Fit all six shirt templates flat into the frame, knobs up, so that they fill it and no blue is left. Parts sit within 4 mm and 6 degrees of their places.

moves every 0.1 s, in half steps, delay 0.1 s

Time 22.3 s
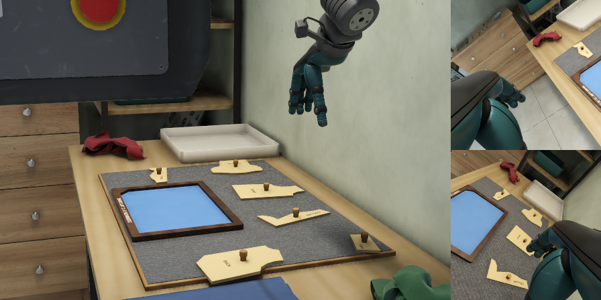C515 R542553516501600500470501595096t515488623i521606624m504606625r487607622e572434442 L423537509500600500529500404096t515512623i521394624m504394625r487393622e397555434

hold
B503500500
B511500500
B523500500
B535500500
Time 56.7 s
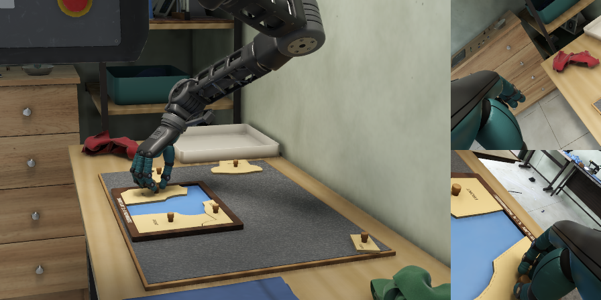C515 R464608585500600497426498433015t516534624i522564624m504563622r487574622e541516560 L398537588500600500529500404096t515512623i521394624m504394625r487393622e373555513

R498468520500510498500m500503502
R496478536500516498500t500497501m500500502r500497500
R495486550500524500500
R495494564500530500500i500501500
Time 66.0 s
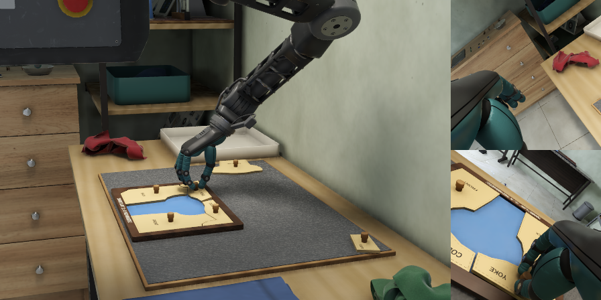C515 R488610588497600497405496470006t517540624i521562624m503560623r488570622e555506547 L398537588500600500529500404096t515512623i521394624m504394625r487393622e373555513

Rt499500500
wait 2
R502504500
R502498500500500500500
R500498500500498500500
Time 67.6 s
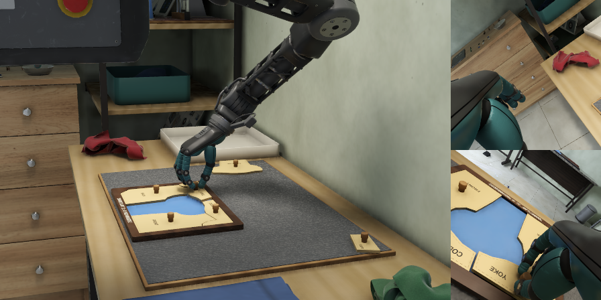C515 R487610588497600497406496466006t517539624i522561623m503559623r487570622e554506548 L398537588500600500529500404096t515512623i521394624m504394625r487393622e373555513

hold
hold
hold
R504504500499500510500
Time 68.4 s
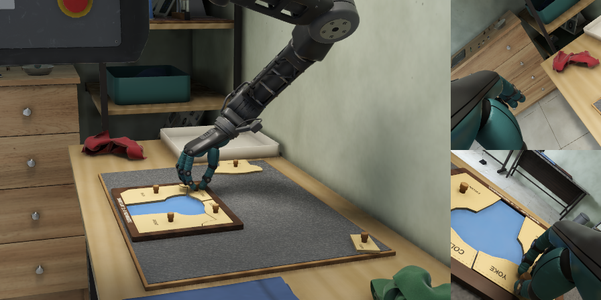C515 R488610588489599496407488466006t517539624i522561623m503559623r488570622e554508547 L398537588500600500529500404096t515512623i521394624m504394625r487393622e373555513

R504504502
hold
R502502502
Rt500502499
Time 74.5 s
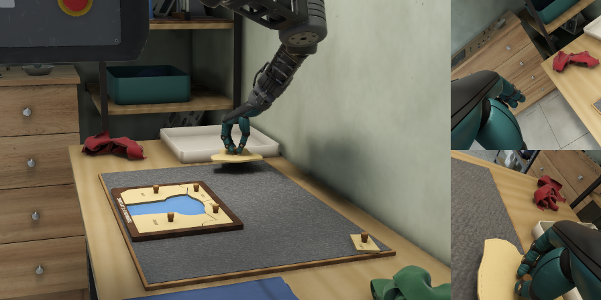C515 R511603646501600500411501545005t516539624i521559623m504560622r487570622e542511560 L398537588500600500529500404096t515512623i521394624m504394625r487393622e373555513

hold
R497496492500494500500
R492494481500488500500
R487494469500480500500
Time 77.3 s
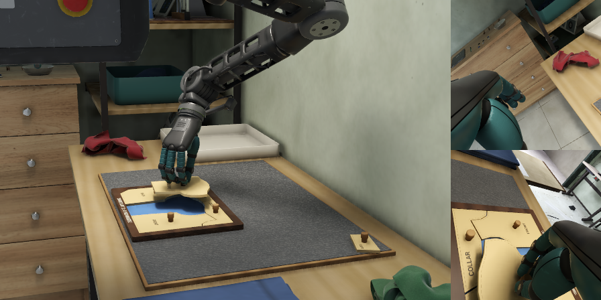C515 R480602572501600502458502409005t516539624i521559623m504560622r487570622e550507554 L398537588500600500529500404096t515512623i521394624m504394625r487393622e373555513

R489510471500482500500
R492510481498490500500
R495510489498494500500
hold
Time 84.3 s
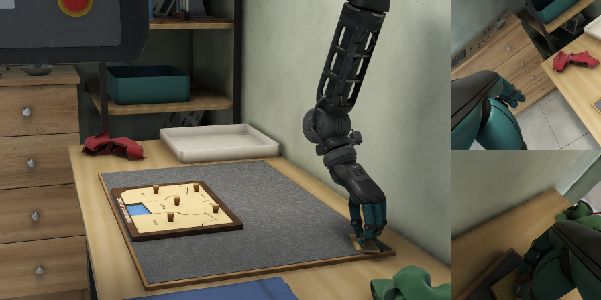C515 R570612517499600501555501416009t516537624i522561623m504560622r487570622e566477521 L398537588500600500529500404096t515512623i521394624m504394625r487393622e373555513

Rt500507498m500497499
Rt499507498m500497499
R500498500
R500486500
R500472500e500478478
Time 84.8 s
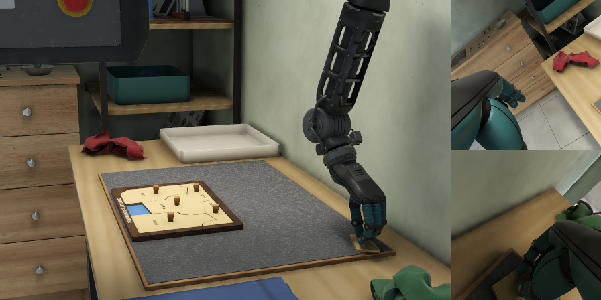C515 R570611518499600501555501416006t515538624i522560623m504558622r487570622e566477521 L398537588500600500529500404096t515512623i521394624m504394625r487393622e373555513

R500458498e499466468
R500454500
R500470500
R500490502
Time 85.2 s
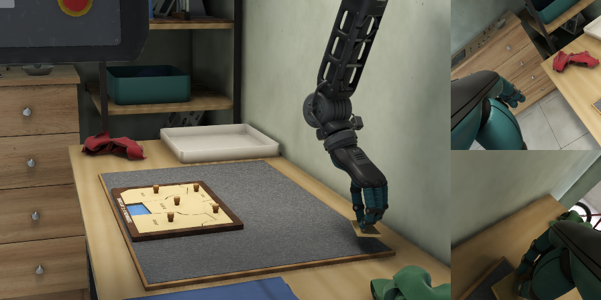C515 R570603517499600501555501416006t515539624i522560623m504558622r487570622e566470515 L398537588500600500529500404096t515512623i521394624m504394625r487393622e373555513

hold
hold
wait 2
R485498505
R467496511500498500500
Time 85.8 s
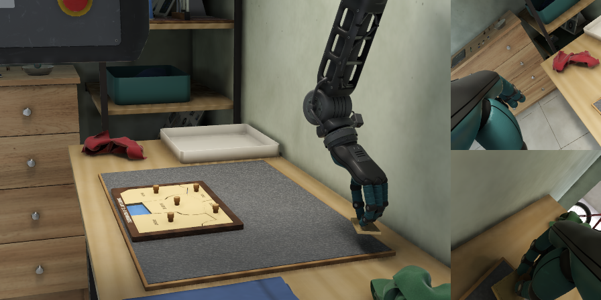C515 R570602518499600501555501416006t515539624i522560623m504558622r487570622e566469515 L398537588500600500529500404096t515512623i521394624m504394625r487393622e373555513

R446496521500494500500
R429498527500494500500
R412498531500492500500
R400500536500492500500
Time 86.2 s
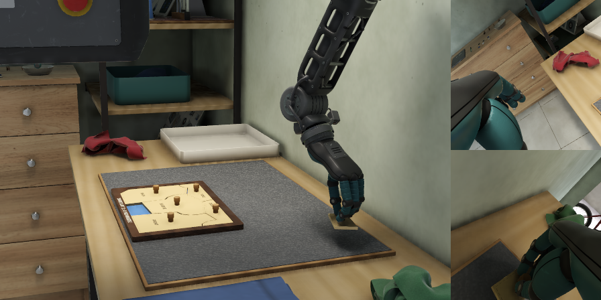C515 R558601522499600501558501418006t515539624i522560623m504558622r487570622e566471517 L398537588500600500529500404096t515512623i521394624m504394625r487393622e373555513

R396502538502492500500
R396502538502492500500
R396500538502490500500
R396500538500490500500
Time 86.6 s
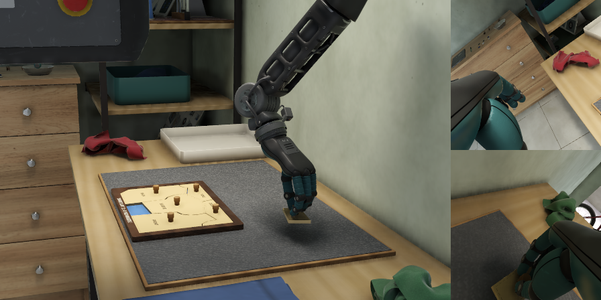C515 R536601530499600501563502422006t515539624i522560623m504558622r487570622e566481524 L398537588500600500529500404096t515512623i521394624m504394625r487393622e373555513

R396500538500492500500
R396502538502492500500
R396502538502492500500
R396500538500490500500
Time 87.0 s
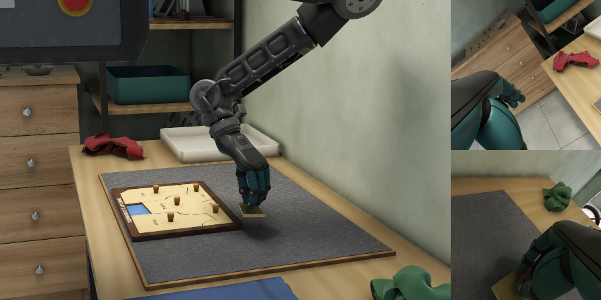C515 R514602538499600502568502427006t515539624i522560623m504558622r487570622e562496536 L398537588500600500529500404096t515512623i521394624m504394625r487393622e373555513

R396500538500490500500e446568571
R396502538502492502500
R396500538502492502500
R396500538500492500500
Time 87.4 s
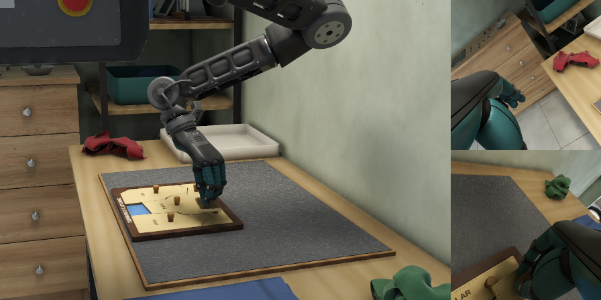C515 R492602546499600503572503431006t515539624i522560623m504558622r487570622e551511551 L398537588500600500529500404096t515512623i521394624m504394625r487393622e373555513

R396500538502490500500
R398500538502490500500
R406502533502492500500
R419506528502494500500
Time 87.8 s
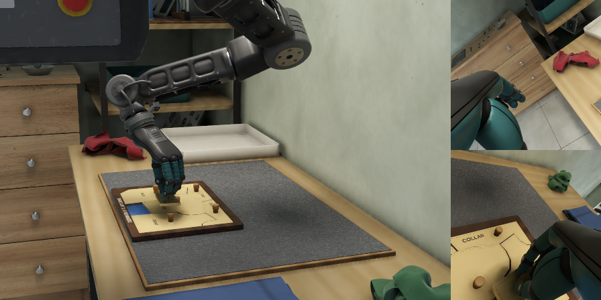C515 R470602553499600503577503436006t515539624i522560623m504558622r487570622e534522562 L398537588500600500529500404096t515512623i521394624m504394625r487393622e373555513

R437510522500496500500
R454512517500496500500
R471512511
R483510506
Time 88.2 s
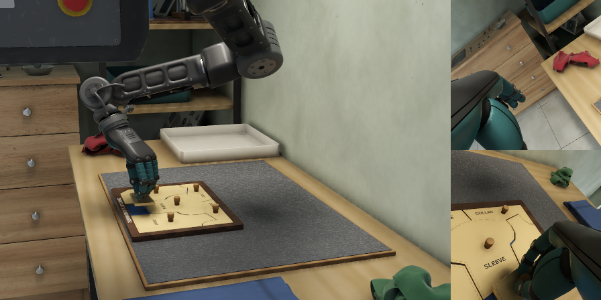C515 R457604558499600504579503439006t515539624i522560623m504558622r487570622e520528568 L398537588500600500529500404096t515512623i521394624m504394625r487393622e373555513

R494506501
hold
hold
R500510500500498502500
R500522500
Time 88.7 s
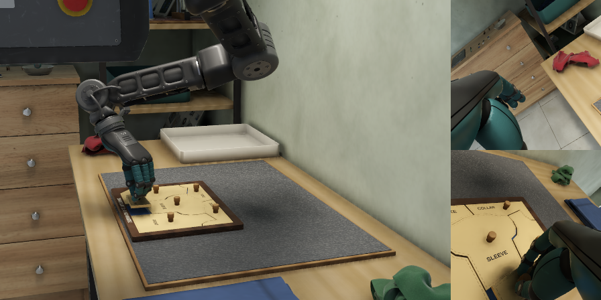C515 R456605558499600504579503439006t515539624i522560623m504558622r487570622e518529568 L398537588500600500529500404096t515512623i521394624m504394625r487393622e373555513

R500524500
R500518500
R500514500
R500512500
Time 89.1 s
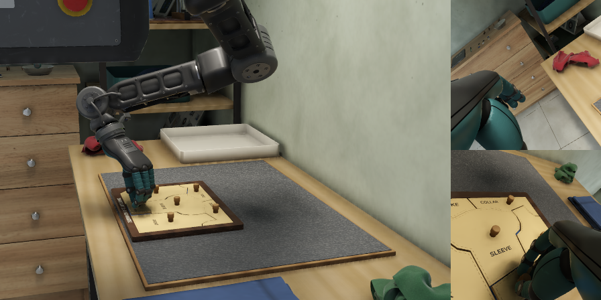C515 R456609558498600504580504440006t515539624i522560623m504558622r487570622e517531568 L398537588500600500529500404096t515512623i521394624m504394625r487393622e373555513

R500508500
R500506500
hold
hold
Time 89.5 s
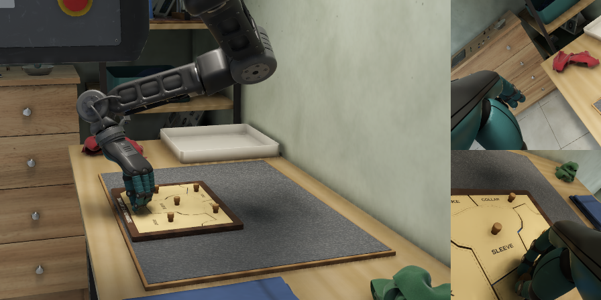C515 R456611558498600504580504440005t515539624i522560623m504558621r487570622e517531568 L398537588500600500529500404096t515512623i521394624m504394625r487393622e373555513

hold
Rt500503499i500499500m500499500
Rt500501500i500499500m500499500
Rt500498500i500502500m500502500r500502500
R500500500t500496500i500504500m500504500r500505500
R500484500t500488500i500509501m500509502r500506500
R500464500t500488500i499510501m500511503r500501500
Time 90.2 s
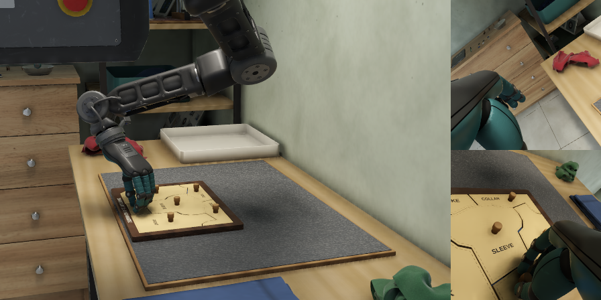C515 R456611558498600504580504440012t515535624i522563624m503561621r487573622e517531567 L398537588500600500529500404096t515512623i521394624m504394625r487393622e373555513

R502440502t500492500i499504501m500505503r500495500e513468515
R506424503e513450526
R519416508m501499501e523434527
R533418511e536430518
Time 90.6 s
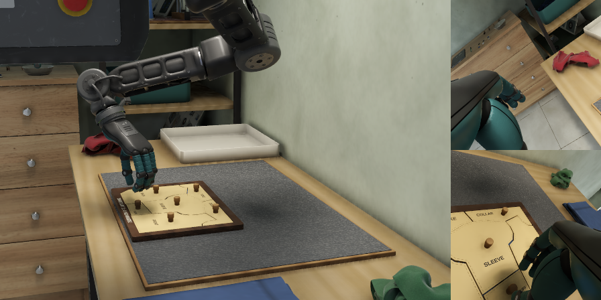C515 R456597559498600504580504440028t515525624i521569625m503568625r487570622e519525571 L398537588500600500529500404096t515512623i521394624m504394625r487393622e373555513

R533430509e540446506
R525446507e526456505
R518464504m500501500e518464504
R512474505e512472503
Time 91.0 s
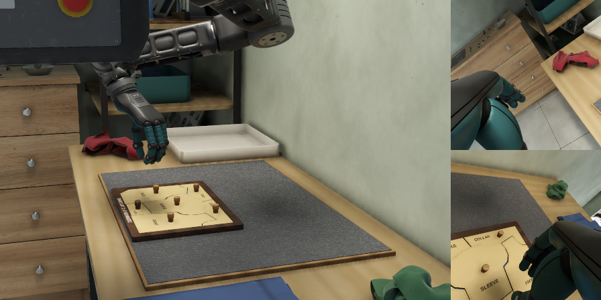C515 R463584560498600504580504440028t515525624i521569625m504568625r487569622e526513573 L398537588500600500529500404096t515512623i521394624m504394625r487393622e373555513

R508486501500500500500e506486501
R502496500
hold
hold
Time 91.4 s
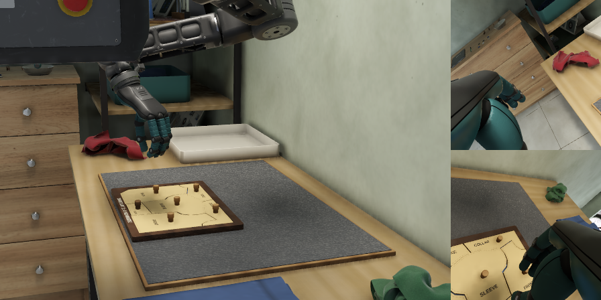C515 R464581561498600504580504440029t515525624i521569625m504569625r487569622e528509573 L398537588500600500529500404096t515512623i521394624m504394625r487393622e373555513

hold
hold
hold
hold
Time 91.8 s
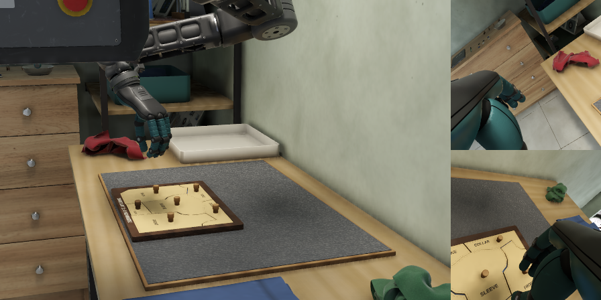C515 R464581561498600504580504440029t515525624i521569625m504569625r487569622e527509573 L398537588500600500529500404096t515512623i521394624m504394625r487393622e373555513

hold
hold
hold
hold
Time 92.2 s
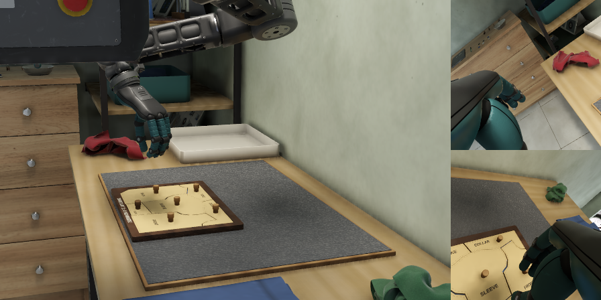C515 R464581561498600504580504440029t515525624i521569625m504569625r487569622e527509573 L398537588500600500529500404096t515512623i521394624m504394625r487393622e373555513

done
